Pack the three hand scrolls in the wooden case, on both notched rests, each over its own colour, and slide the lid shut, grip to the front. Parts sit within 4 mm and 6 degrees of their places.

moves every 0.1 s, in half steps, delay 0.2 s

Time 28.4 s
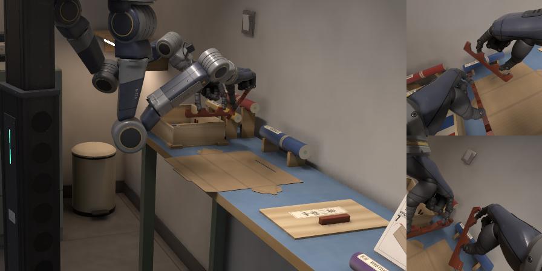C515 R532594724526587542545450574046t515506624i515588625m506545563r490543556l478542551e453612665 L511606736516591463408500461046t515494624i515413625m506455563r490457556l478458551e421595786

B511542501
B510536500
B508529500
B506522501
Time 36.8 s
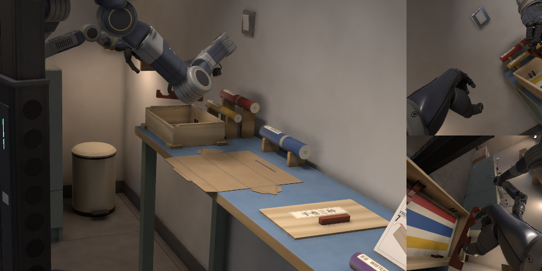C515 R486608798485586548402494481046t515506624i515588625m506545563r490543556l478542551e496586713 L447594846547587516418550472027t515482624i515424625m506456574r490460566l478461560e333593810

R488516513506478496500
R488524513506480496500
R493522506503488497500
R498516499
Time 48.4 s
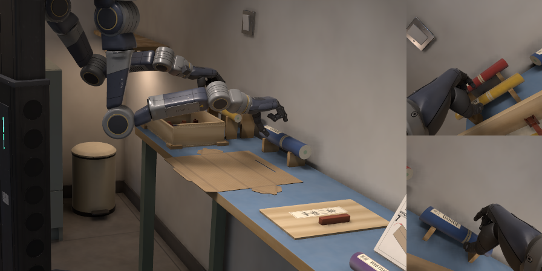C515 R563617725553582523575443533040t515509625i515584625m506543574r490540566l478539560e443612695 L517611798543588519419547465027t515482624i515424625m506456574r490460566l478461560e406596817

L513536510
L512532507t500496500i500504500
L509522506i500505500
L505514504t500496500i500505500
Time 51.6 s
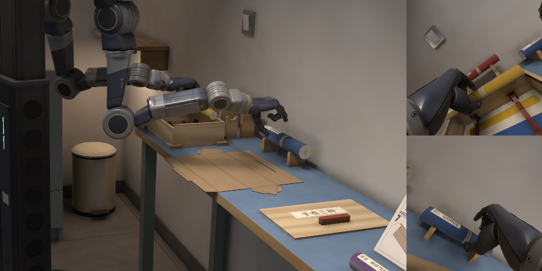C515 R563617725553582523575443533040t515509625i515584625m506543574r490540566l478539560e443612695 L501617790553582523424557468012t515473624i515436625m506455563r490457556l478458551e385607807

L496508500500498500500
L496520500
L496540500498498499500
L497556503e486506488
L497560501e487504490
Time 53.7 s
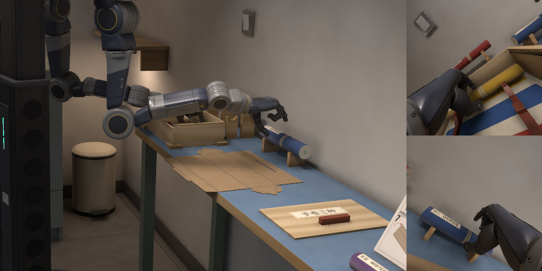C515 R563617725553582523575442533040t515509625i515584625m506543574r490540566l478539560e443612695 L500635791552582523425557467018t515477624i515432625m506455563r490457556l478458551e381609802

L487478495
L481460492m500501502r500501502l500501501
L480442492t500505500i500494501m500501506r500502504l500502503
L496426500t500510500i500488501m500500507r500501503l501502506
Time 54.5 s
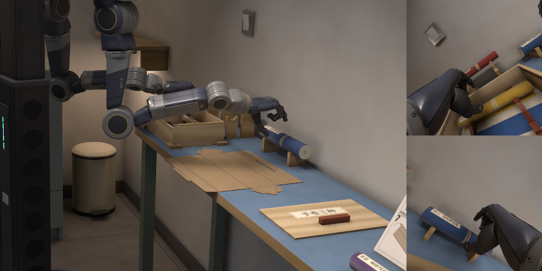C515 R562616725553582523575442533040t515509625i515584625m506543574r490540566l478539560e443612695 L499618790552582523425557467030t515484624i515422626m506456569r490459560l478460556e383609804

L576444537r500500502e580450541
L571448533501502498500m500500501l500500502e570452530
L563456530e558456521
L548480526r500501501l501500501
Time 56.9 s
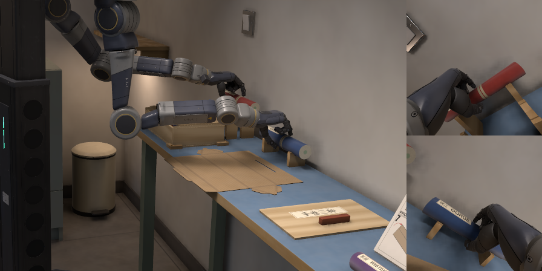C515 R569628729552582523575443533031t515515625i515578625m506543574r490540566l478539560e448612693 L536613807553582523424557468025t515481624i515426626m506456574r490460566l479461560e415591815

Rt500504500i500501500 L497500501t500496500i500501500
Rt500504500 Lt500501500i500502500
Ri500495499 Lt501493499i501509498m500500499r500500499l500500499
R497498501t500511498i501487498m500500497r500500497l501500498 Lt501486497i502518496m500500497r500500497l500500497
Rt501518496i502480496 Lt502480495i503522493l501500497
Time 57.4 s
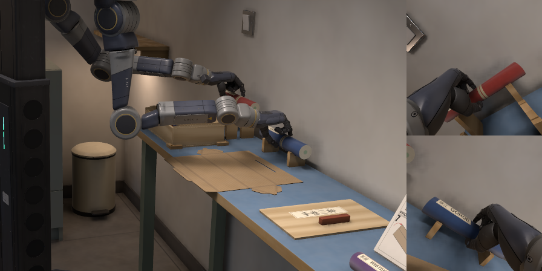C515 R569628729552582523575443533027t515519625i515577625m506543574r490540566l478539560e448612693 L536613807553582523424557468021t515479624i515429626m507456574r490460566l479461560e415591815

Rt501520495i502481496m500500497r500500497l501500497 Lm500500497r500500497
Rt501521495i502480496m500500497r500500497l501500497 Lt501480495i503522493m500500497r500500497l501499497
R498492499m500500497r500500497 L497494501m500500497
R496484498m500500497r500500497l501500498 L496486500m500500497r500500497
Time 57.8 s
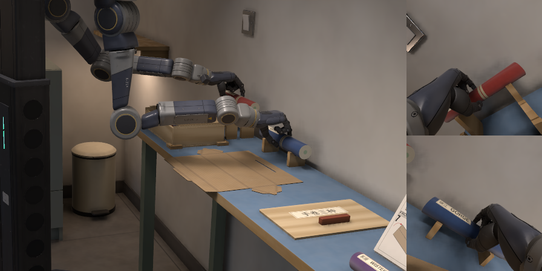C515 R569628729552582523575443533024t515520624i515574625m506544571r490540563l479539557e448612693 L536613807553582523424557468018t515477624i515431625m507456571r490460563l479461557e415591815

R494464498t502520495m500500497r500500497l500500498 L492466499i503521494m500500497r500500497l500500498e504488512
R491450496 L487446495500500500500
R491454496m500500497r500501497l500500498 L470450488494500509500m500500497r500499497l500500498
R493468497 L452466480491500518500
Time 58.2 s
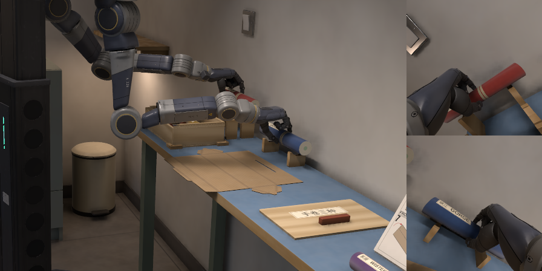C515 R569623729552582523575443533024t515520624i515574625m506544567r490540560l479539554e448612693 L535608806552582523424557468018t515477624i515432625m507456567r490460559l479460554e415590817

R494480500m500500497l500501498 L438486473489500526500m500500497l500499499
R494486500 L430502470488500530500e494498509
R496490500m500501498r500501499 L427508466486500533500m500499498r499499499l500499499e497498507
L425508466486500533500e498498504
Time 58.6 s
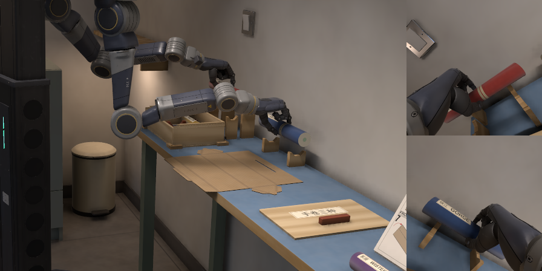C515 R568618729552582523575443533024t515520624i515574625m506544564r490541558l479540552e449612693 L524603802539590517417543465018t515477624i515432625m507456564r491459557l479460552e414589819

Rr500501499l500501499 L425508467485500533500e500498500
L427510468484498534500r500498499l500499499e503500499
L427510468486498535500e506500496
Rr499501499l500501500 L427510466486500533500e504500495
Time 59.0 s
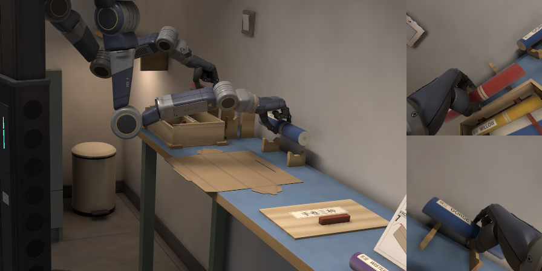C515 R568617729552582523575443533025t515520624i515574625m506545563r490542557l478541551e449612693 L507606794516599507409517462019t515477624i515432625m507455563r490459556l478459551e413589820

L427510468485500533500
L427510468484500534500
L432512470487500532500
L443514475489498528500
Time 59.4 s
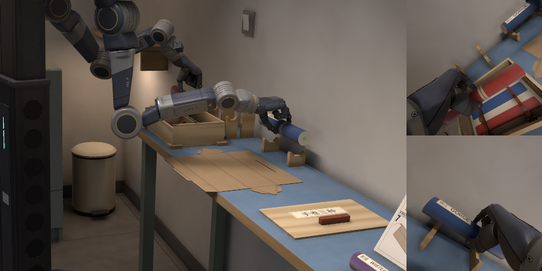C515 R568617729552582523575443533025t515520624i515574625m506545563r490542556l478542551e449612693 L490608786491599496408490461019t515477624i515432625m507455563r490457556l478458551e413589819

L458520481492498520500
L473526487495500511500
L487522495498500506500
L496514500
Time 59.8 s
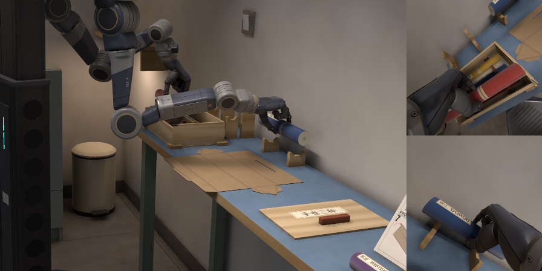C515 R568617729552582523575443533025t515520624i515574625m506545563r490542556l478542551e449612693 L479612781473596489412471462019t515477624i515432625m507455563r490457556l478458551e413591817

L497508501
L497504501
hold
hold
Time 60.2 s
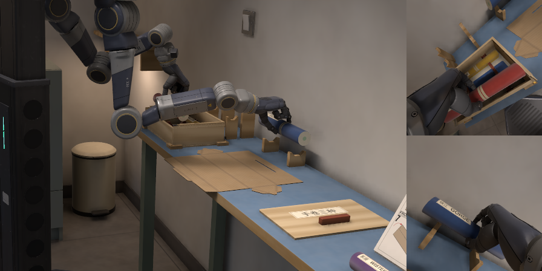C515 R568617729552582523575443533025t515520624i515574625m506545563r490542556l478542551e449612693 L478615781471595488413469462019t515477624i515432625m507455563r490457556l478458551e411593816

hold
L498508499498500499500
L498520499
L498540499e480514501
L498556499499500497500e473518498
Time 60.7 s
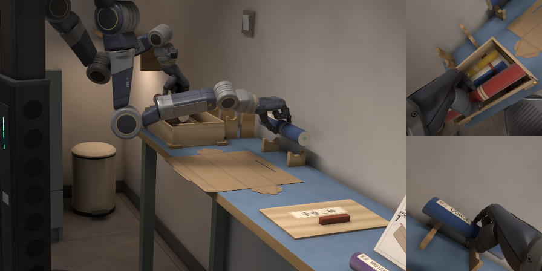C515 R568617729552582523575443533025t515520624i515574625m506545563r490542556l478542551e449612693 L478616781471595488413469462019t515477624i515432625m507455563r490457556l478458551e410594816

L496558500
L496550500
L498536499
L498522499
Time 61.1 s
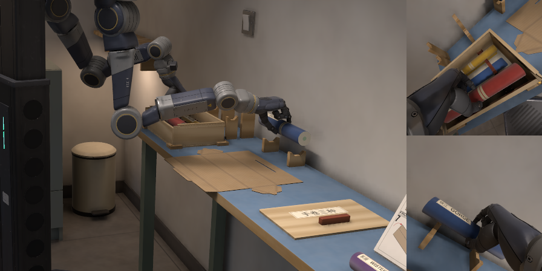C515 R568617729552582523575443533025t515520624i515574625m506545563r490542556l478542551e449612693 L478628781472595487412469463019t515477624i515432625m507455563r490457556l478458551e405597814

L497510501
L497502501500500500500t501484496i503516496
Lt500494499i501505499
Lt500501500i500499500
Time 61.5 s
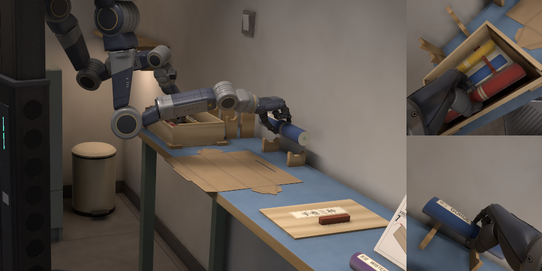C515 R568617729552582523575443533025t515520624i515574625m506545563r490542556l478542551e449612693 L478633781472595487412469463019t515478624i515432625m507455563r490457556l478458551e403599813

Rt500520495i503480495r500501500 Lt500502500i499497500
Lt500502500i500496500
hold
Lt500501500
hold
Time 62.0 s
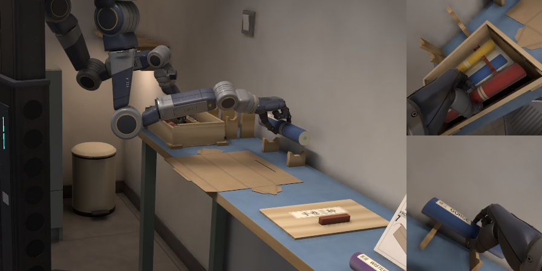C515 R568617729552582523575443533025t514520624i515574625m506545563r490543556l478542551e449612693 L478634781472595487413469463023t515481624i514429626m507455563r490457556l478458551e403599813

hold
Rt503521495
hold
hold
hold
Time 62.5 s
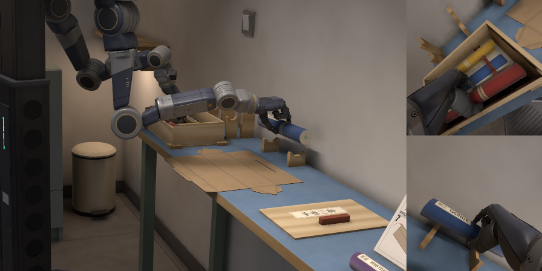C515 R568617729552582523575443533025t514520624i516574625m506545563r490543556l478542551e449612693 L478634781472595487413469463025t515481624i515427626m507455563r490457556l478458551e403599813

hold
R496496500
R486490507499500502500 L499490502
R474484517498500506500 L503476503
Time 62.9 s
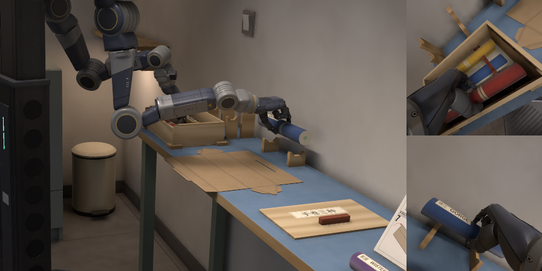C515 R568617729552582523575443533025t515520624i515574625m506545563r490543556l478542551e449612693 L478634781472595487412469463025t515481624i515427626m507455563r490457556l478458551e403599813

R452476532496500509500 L507454505t500498500m500501505r500501502l500501501
R434470547494500510500 L507436509m500502507r500502506l501502505
R424468555493500512500 L505434526504496500500m500501509r500501505l500502504
R418474558494500515500 L502442548511492500500r500501503l501502506
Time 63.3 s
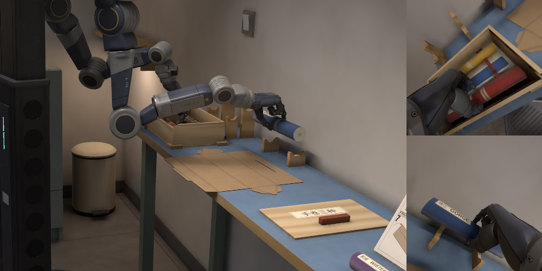C515 R562614733549584522577446534025t515520624i515574625m506545563r490543556l478542551e447612694 L480628781472595487412469463025t515481624i515427626m507455563r490457556l478458551e405597814

R421482557494500515500 L502460574518488499500m499500504r500502504e509472532
R427488552495500513500 L505478595522486498500m499500503l501500504
R426492554495500513500 L504484601522484500500l500500502
R424494555492500514500 L504484601522484500500r500500502l500500502
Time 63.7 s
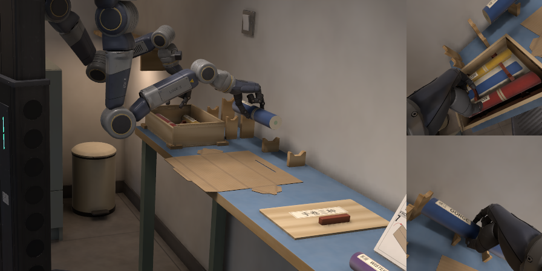C515 R545609745540590518582456536025t515520624i515574625m506545563r490543556l478542551e442612696 L481616792473596493415473456023t515480624i515427626m507457572r490459562l479461557e410592819

R422496555492500514500 L504484601524484499500l500500501
R422498555494500515500 L505486599524484499500
R424498555494500515500 L505484599524486499500r500499501e495476528
R424498555494500515500 L505484599522486498500e495476528
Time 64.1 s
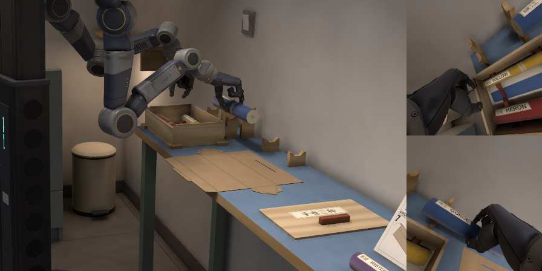C515 R528609757530594513586467538025t515520624i515574625m506545563r490543556l478542551e443612696 L483613815474596507421482441023t515479624i515427626m506457574r490461565l479461560e409588825

R424496554495500513500 L504486590522486498500e497480523
R426498554495500513500 L503488577520488499500e500484517
R421498557494500515500 L502490555513490499500e500488511
R418498558493500517500t503521495e569478547 L502494533510494497500e500492506
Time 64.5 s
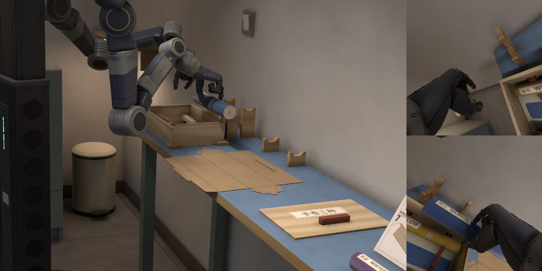C515 R511609770520598509589478539025t515520624i515574625m506545563r490543556l478542551e451612698 L485610838473594520428494431023t515479624i515427626m506457574r490460566l479461560e408583831

R428502551494498515500e554478548 L500498517
R443506540495500511500 L498498506
R465514523498500506500 L498498499
R485520509
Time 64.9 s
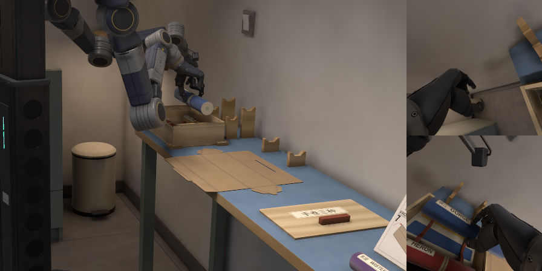C515 R494609782510599504591490540025t516520624i515574625m506545563r490543556l478542551e464608707 L486609847473593526432500427023t515479624i515427626m506457574r490460566l479461560e407581833

R496518500499500502500
R499510497
R499504497
hold
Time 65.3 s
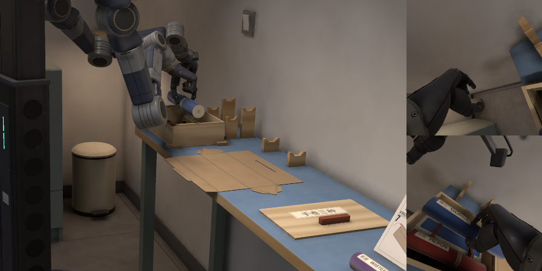C515 R490613786507600503592493539025t516520624i515574625m506545563r490543556l478542551e464608709 L485609847473593526431500427023t515479624i515427626m506457574r490460566l479461560e407581833

R498500499
hold
hold
hold
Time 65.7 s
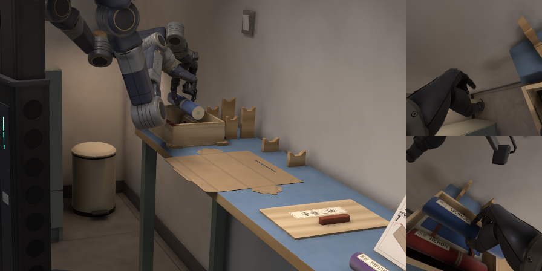C515 R490614786506600503592493539025t516520624i515574625m506545563r490543556l478542551e464608708 L486609847473593526431500427023t515479624i515427626m506457574r490460566l479461560e407581833

hold
hold
L499498497
hold
L499498497
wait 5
R499506497500498500500
R499520497498498499500
R499540497498498499500
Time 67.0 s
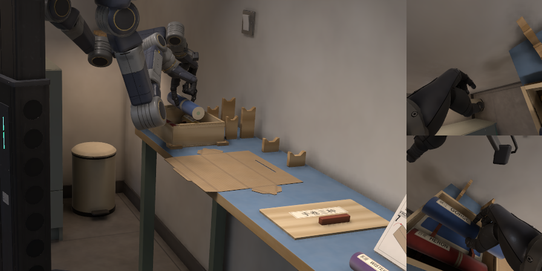C515 R490614786506600503592493540025t516520624i515574625m506545563r490543556l478542551e464608708 L486609847473593526431500427023t515479624i515427626m506457574r490460566l479461560e408581833

R499554497499498497500
R499558497
R499550497
R499534497
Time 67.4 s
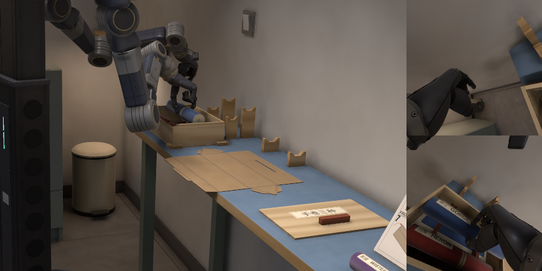C515 R490623786507600501591493541025t516520624i515574625m506545563r490543556l478542551e458610704 L486609847473593526431500427023t515479624i515427626m506457574r490460566l479461560e408581833

R498520499
R498510499
R499504497t501515497i501485497
R499500497t500505499i500495499
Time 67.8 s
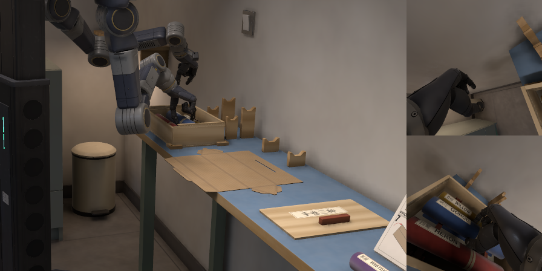C515 R490631786507600501591493541025t516520624i515574625m506545563r490543556l478542551e453611701 L486609847473593526431500427023t515479624i515427626m506457574r490460566l479461560e408581833

Rt500499500i500501500
Rt500498500i500502500
Rt500497500i500503500
hold
hold
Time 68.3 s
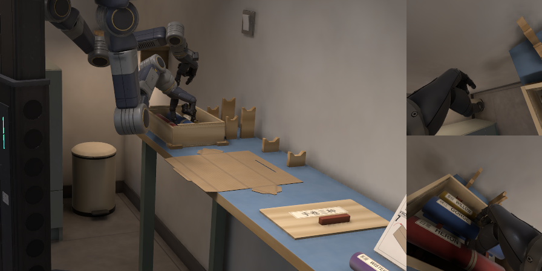C515 R490632786508600501591493541028t516517624i515576625m506545563r490543556l478542551e452611701 L486609847473593526431500427023t515479624i515427626m506457574r490460566l479461560e408581833

Rt500498500
Ri501500500
hold
Rt500497500
R498498499 L500498496
R498488499 L513498479
R496474498 L528498464
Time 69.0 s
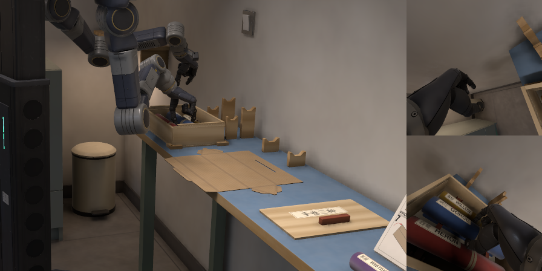C515 R490632786508600501591493541030t516517624i516577625m506545563r490543556l478542551e452611701 L486609847473593526431500427023t515479624i515427626m506457574r490460566l479461560e408581833

R497452497 L532498457
R497436492t499500500m500499505r500500503l500500502e540490523 L532496459
R493432469t499501500i499500500m500499506r500498506l501498505 L520498471
R488436444m500501507r500499504l501497505 L507498488
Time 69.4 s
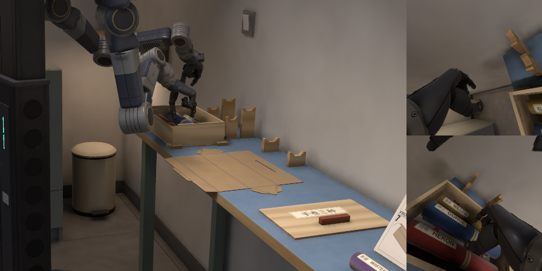C515 R489624785508600502591492541032t516514624i516577625m506545563r490543556l478542551e455611703 L491608839473593526431500427023t515479624i515427626m506457574r490460566l479461560e413580830

R483450430m500500506r500498505l501498505 L500498496
R484462429m500500505r500499504l500500503
R488476444m500499504r500498503l500500502
R493486465r500500502l500500502
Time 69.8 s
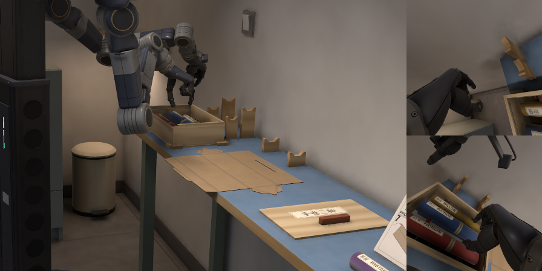C515 R487612773508600502591492541031t515515624i515577625m506544571r490541562l478539557e454611701 L494608837473593526431500427023t515479624i515427626m506457574r490460566l479461560e416579828

R496492483r500500502
R499496493l501500501
hold
hold
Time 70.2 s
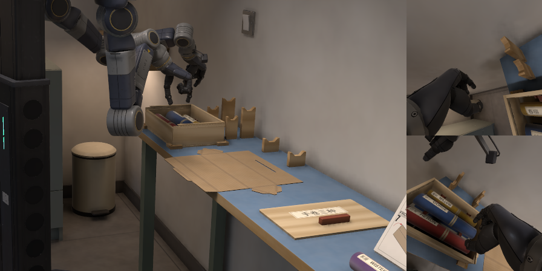C515 R485609767507600502591493541031t515515624i515577625m506543574r490540565l478539559e448612698 L494608837473593526431500427023t515479624i515427626m506457574r490460566l479461560e416579828

hold
B500498499
B499494498
B498489495
B498482492
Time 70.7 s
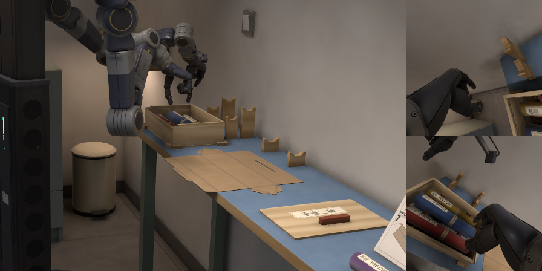C515 R486609766508600501591493541031t515515624i515577625m506543574r490540566l479539560e448612697 L494608837473593526431500427023t515479624i515427626m506457574r490460566l479461560e417579827

B497476489
B496470487
B495465485
B495460483
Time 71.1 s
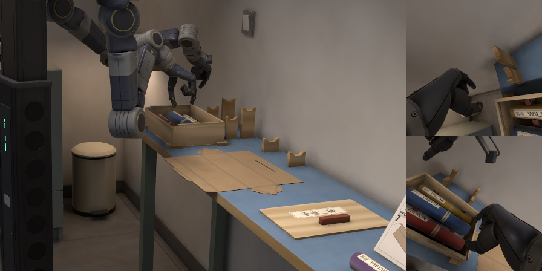C515 R490609758508600501592493539031t515515624i515577625m506543574r490540566l479539560e451612690 L500608828474593526430500429023t515479624i515427626m506457574r490460566l479461560e423579820

B494455480
B493450478
B492446477
B492443475
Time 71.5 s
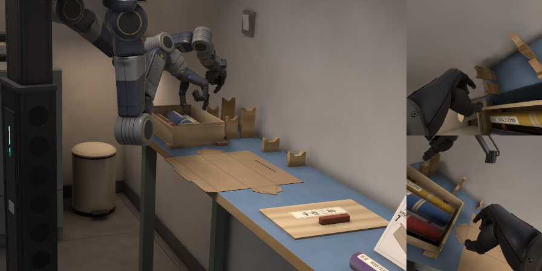C515 R501609737508600501594493534031t515515624i515577625m506543574r490540566l479539560e458612671 L514608807475593527426500433023t515479624i515427626m506457574r490460566l479461560e437579803

B491440473
L499498497 B491437472
B490434471
B490433471
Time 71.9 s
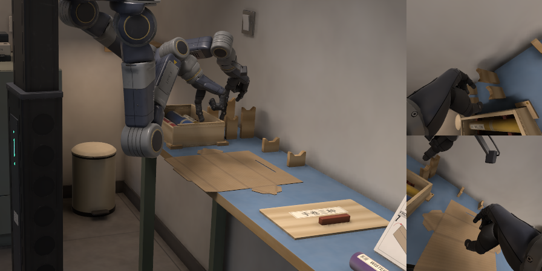C515 R514609706508600500596493527031t515515624i515577625m506543574r490540566l479539560e466612644 L533608774477593529421500439023t515479624i515427626m506457574r490460566l479461560e455579777

B490432470
B490431470
B490431469
B490431470
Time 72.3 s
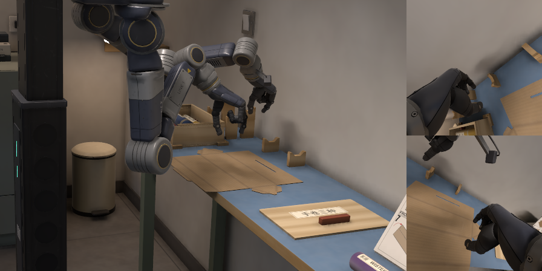C515 R526609669508600500598493518031t515515624i515577625m506543574r490540566l479539560e473612611 L551608735480593532416500446023t515479624i515427626m506457574r490460566l479461560e474579745

B490432470
B490434471
B490436472
B491438473
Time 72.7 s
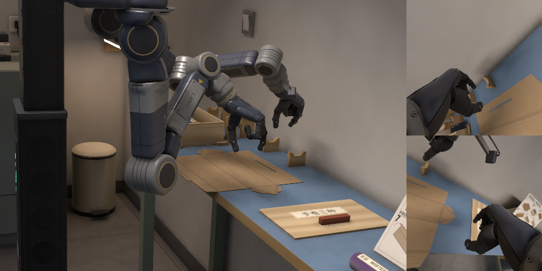C515 R535609629507600499599493508031t515515624i515577625m506543574r490540566l479539560e477612577 L567608692483593533411500454023t515479624i515427626m506457574r490460566l479461560e491579710

B492441474
B492445476
B492449478
B493453479
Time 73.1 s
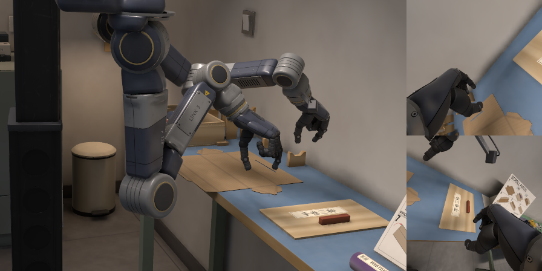C515 R540609592507600498600493500031t515515624i515577625m506543574r490540566l479539560e477612546 L577608653486593535407500462023t515479624i515427626m506457574r490460566l479461560e503579677

B494458481
B495463484
B496468486
B497474488
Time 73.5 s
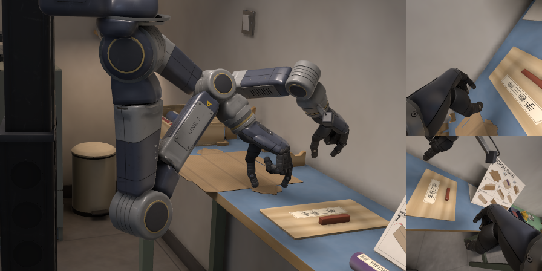C515 R542609564507600498600493493031t515515624i515577625m506543574r490540566l479539560e476612522 L582608622488593536405500468023t515479624i515427626m506457574r490460566l479461560e510579651

B498480491
R497498503 B498486494
B499491497
hold
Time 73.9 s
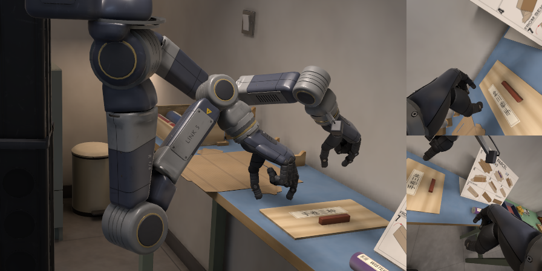C515 R542609548507600498599493490031t515515624i515577625m506543574r490540566l479539560e475612508 L584608604489593536404500472023t515479624i515427626m506457574r490460566l479461560e513579636

hold
L500512489
L502528473
L505548455
